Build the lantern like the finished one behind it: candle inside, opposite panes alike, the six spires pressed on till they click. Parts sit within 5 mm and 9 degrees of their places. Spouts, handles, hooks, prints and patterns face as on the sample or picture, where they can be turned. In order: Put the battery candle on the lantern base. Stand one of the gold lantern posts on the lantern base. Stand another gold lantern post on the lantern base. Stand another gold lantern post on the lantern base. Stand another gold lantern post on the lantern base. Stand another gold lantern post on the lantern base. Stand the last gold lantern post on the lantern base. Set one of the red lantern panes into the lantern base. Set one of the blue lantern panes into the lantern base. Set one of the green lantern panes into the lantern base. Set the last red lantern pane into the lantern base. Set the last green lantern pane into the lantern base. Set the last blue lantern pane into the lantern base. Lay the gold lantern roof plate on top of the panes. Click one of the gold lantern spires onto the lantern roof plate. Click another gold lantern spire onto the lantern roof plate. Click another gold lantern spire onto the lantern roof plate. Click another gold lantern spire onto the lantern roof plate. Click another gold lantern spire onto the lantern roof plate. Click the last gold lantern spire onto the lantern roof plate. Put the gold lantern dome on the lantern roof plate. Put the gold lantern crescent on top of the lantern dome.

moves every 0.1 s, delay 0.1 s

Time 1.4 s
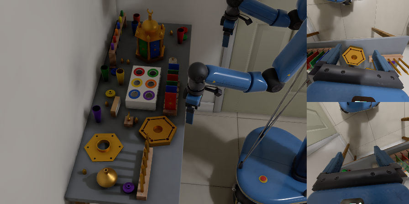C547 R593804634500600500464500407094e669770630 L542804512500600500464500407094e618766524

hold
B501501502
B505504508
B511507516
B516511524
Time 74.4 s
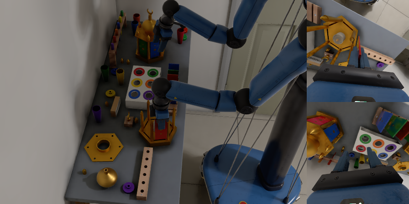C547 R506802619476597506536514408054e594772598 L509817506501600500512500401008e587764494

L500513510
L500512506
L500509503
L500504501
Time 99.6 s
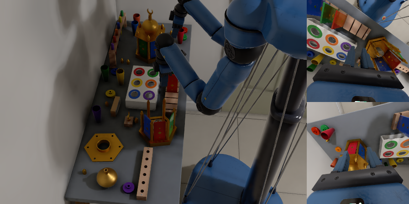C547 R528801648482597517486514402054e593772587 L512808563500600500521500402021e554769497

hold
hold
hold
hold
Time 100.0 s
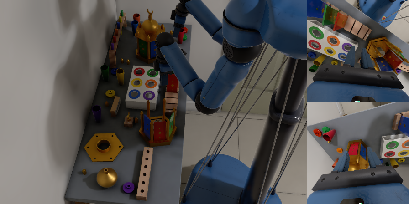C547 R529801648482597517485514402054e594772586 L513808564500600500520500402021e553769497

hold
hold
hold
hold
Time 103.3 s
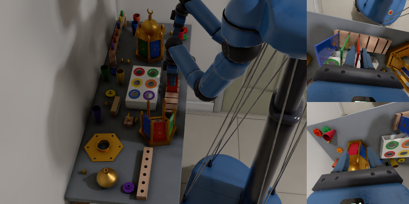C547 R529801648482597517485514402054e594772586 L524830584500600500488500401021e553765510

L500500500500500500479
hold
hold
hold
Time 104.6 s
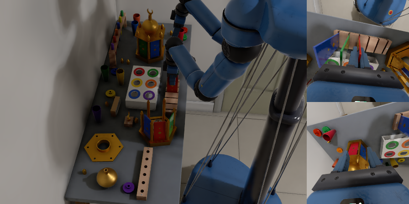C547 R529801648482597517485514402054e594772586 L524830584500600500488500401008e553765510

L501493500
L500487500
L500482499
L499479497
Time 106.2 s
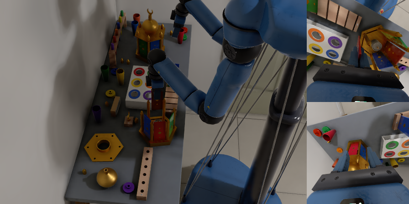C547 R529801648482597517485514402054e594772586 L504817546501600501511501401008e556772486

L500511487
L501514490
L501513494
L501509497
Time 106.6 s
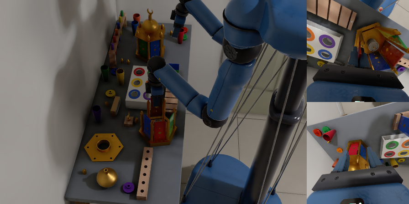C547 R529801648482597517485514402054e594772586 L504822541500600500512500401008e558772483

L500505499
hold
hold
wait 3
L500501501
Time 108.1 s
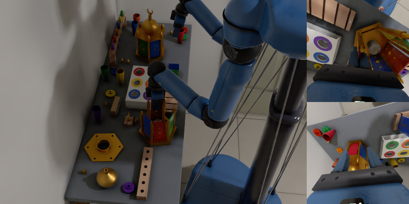C547 R529801648482597517485514402054e594772586 L504827541500600500512500401008e559772483

L500505500
L500504500
hold
hold
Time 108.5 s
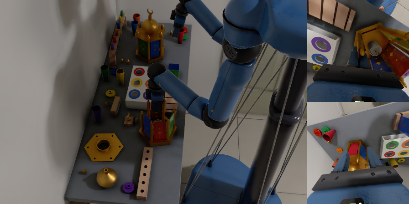C547 R529801648482597517485514402054e594772586 L504830541500600500512500401008e559772483

hold
L500500500500500500513
hold
hold
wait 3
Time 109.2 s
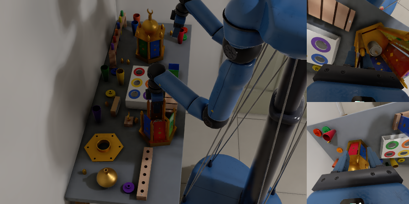C547 R529801648482597517485514402054e594772586 L504830541500600500512500401021e559772483

hold
hold
hold
L500494500
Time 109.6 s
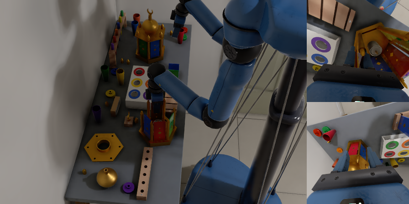C547 R529801648482597517485514402054e594772586 L504830541500600500512500401021e559772483

L500486500
L500477500
L500470500
L500471501
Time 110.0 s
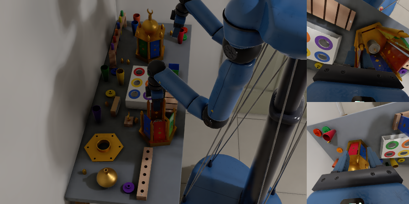C547 R529801648482597517485514402054e594772586 L504824541500600500512500401021e559772483

L501476502
L502483509500501500500
L502489517500503500500
L506493529500504500500
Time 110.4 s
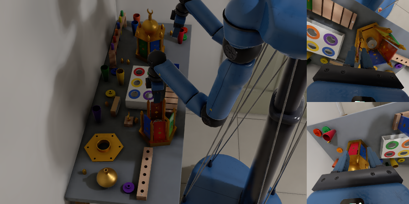C547 R529801648482597517485514402054e594772586 L505813544500600500511500401021e556772486

L512496538500505500500
L517497544500505500500
L520498546500505500500
L521498547501506500500
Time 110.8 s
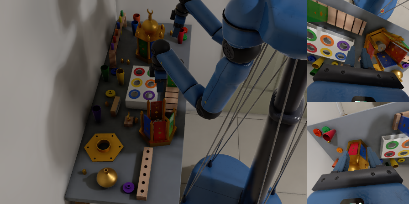C547 R529801648482597517485514402054e593772586 L510811561500600500503500400021e553769497

L521499546501506499500
L520500544500505499500
L519501542500505500500
L516501537501505500500
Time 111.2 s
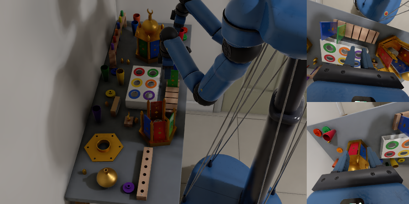C547 R529801648482597517485514402054e594772586 L520811581500600499495499400021e551764511

L513502530501504500500
L509507520501502500500
L505513511
L502522504500501500500
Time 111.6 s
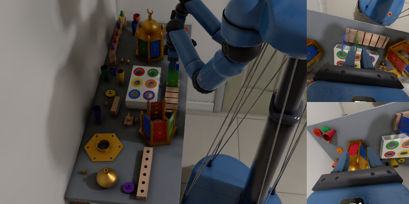C547 R529801648482597517485514402054e594772586 L525814593500600500490500400021e551761518

L501528501
L500528500
L500525500
L500518500
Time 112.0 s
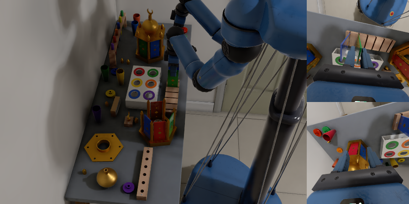C547 R529801648482597517485514402054e594772586 L525824593500600499489499401021e551760518

L500510499
L500504500
hold
hold
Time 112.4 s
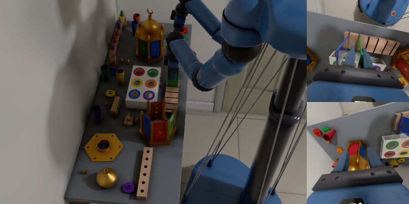C547 R529801648482597517485514402054e594772586 L525830593500600500489500401021e551760519

L500500499500500500479
hold
hold
hold
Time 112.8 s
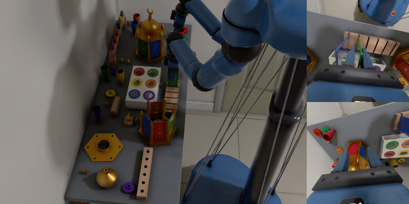C547 R529801648482597517485514402054e594772586 L525830593500600500489500401014e551760519

hold
hold
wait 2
L500493500
L500486500
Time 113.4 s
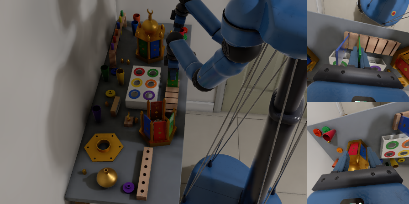C547 R529801648482597517485514402054e594772586 L525830593500600500489500401008e551760519

L500482499
L499481497500499500500
L495482492500495500500
L490484487500491500500
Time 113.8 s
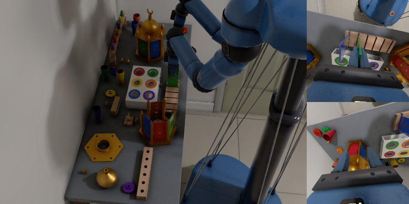C547 R529801648482597517485514402054e594772586 L525823593500600500490500401008e551761517

L485487479500487500500
L481489473500484500500
L479490470500483500500
L479490470500482500500
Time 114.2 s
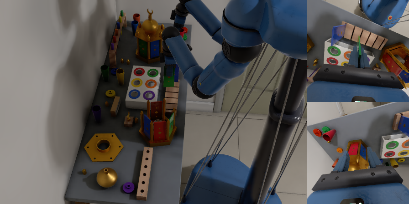C547 R529801648482597517485514402054e594772586 L517816583500600501512501401008e550765509

L478493470499482500500
L477496470499482500500
L477497470500482500500
L477499470500482500500
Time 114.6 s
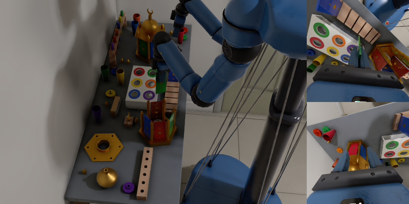C547 R529801648482597517485514402054e594772586 L509813571500600500536500407008e549767503

L477499471499481500500
L478499471499481501500
L478500471500482501500
L478500470500482500500
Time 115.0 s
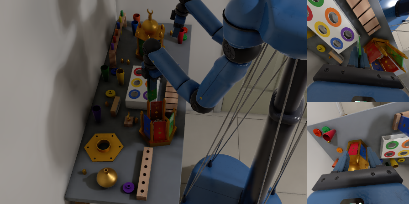C547 R529801648482597517485514402054e594772586 L497813556500600500564500423008e548769495

L479500471500482500500
L481501471500482500500
L486503472500483500500
L492505474499484500500
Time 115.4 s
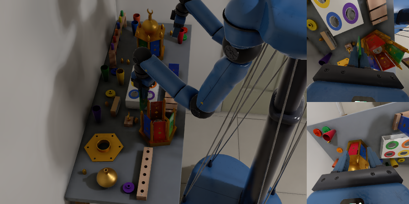C547 R529801648482597517485514402054e594772586 L489813545500600501581500441008e547769492

L497506478499487500500
L501506483500490500500
L507507488500494500500
L511509492
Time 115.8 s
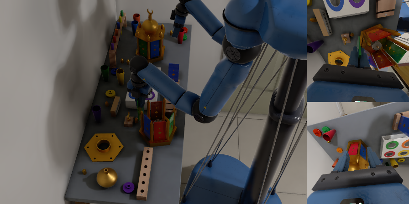C547 R529801648482597517485514402054e594772586 L487816535500600500591500458008e550771487

L511512494
L510513496
L506512498
L503510499
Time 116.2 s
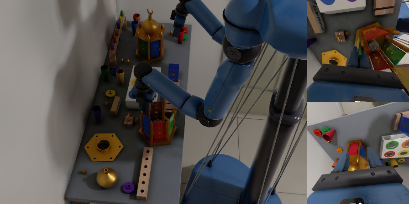C547 R529801648482597517485514402054e594772586 L492822532500600500592500460008e555772483

L501505499500499500500
L500501500
hold
hold
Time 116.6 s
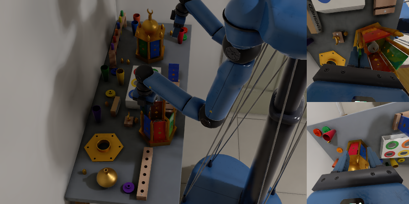C547 R529801648482597517485514402054e594772586 L492824532500600500592500461008e555772483

hold
L500500500
L499501500
L499503500
L500504500
L500505500
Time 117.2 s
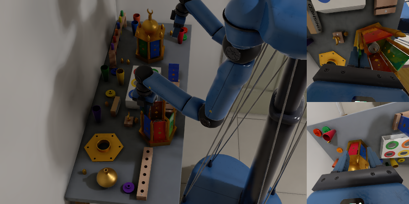C547 R529801648482597517485514402054e594772586 L492825532500600500592500461008e555772483

L500505500
L500505500
L500505500
L500505500
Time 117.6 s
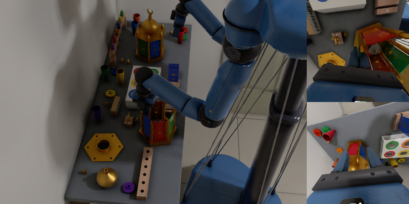C547 R529801648482597517485514402054e594772586 L492827532500600500592500461008e555772483

L500505500
L500505500
L500504500
hold
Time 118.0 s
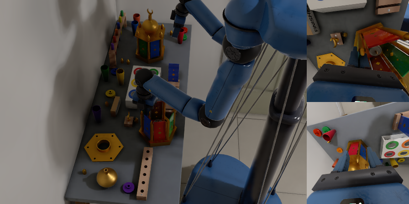C547 R529801648482597517485514402054e594772586 L492829532500600500592500461008e555772483

hold
hold
L500500500500500501513
hold
hold
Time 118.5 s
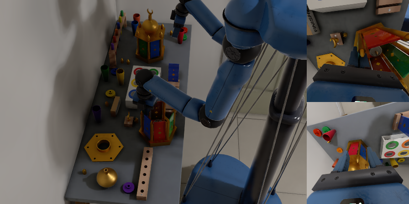C547 R529801648482597517485514402054e594772586 L492830532500600500592500461008e555772483

hold
hold
hold
hold
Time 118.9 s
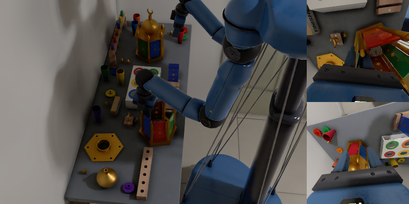C547 R529801648482597517485514402054e594772586 L492830532500600500592500461021e555772483

hold
hold
L500493500
L500485500
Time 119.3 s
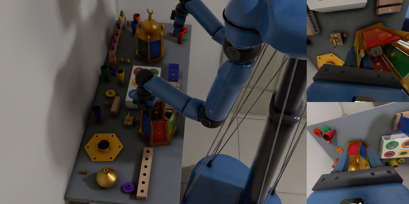C547 R529801648482597517485514402054e594772586 L492829532500600500592500461021e555772483

L500475499
L500468500
L501468502500502499500
L503472505500504499500
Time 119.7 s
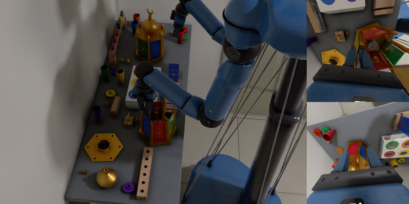C547 R529801648482597517485514402054e594772586 L492816532500600500592500460021e554772484

L506476513500508500500
L509480522500513500500
L512486529500516500500
L515492534500518500500
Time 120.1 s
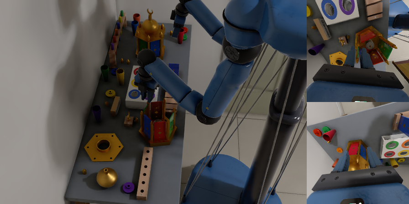C547 R529801648482597517485514402054e594772586 L495808539500600500585500447021e552771487

L517498536500519500500
L518501536500519500500
L518502536500518499500
L518502537500518499500
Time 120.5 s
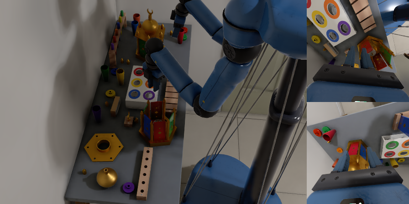C547 R529801648482597517485514402054e594772586 L504807557500600500564500423021e550769496

L518502536500518500500
L518501536501518500500
L518502537501518500500
L518502537501519500500
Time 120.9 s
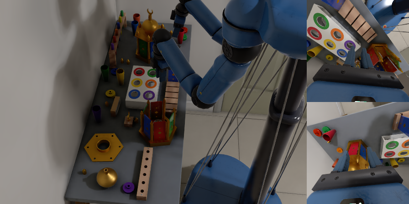C547 R529801648482597517485514402054e593772586 L512808573500600500540500408021e550766505

L518503536500519500500
L518503536500518500500
L518503536501518500500
L517503535501518499500
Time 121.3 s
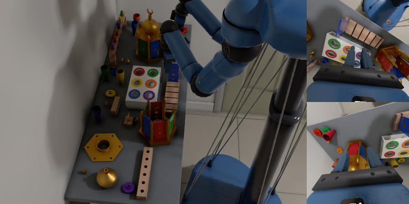C547 R529801648482597517485514402054e594772586 L519810588500600500515500401021e549762513

L515504532500516499500
L513505527500513500500
L510508519501509500500
L507512513501507500500
